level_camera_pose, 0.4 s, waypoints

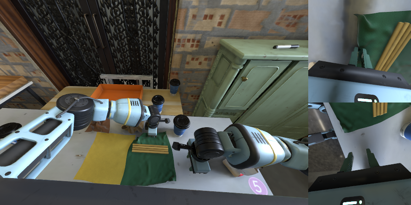R 164 516 134, 1 100 0, 1 0 100, 40. L -7 617 324, 0 100 0, -6 0 -100, 12. Base. Head 3 45. Camera 630, 0 71 71, 100 0 0
R541629284501600500501500600040 L498654331500600500494500400012 B500500500 E500500

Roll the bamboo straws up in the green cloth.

L498655330500600500494500400006
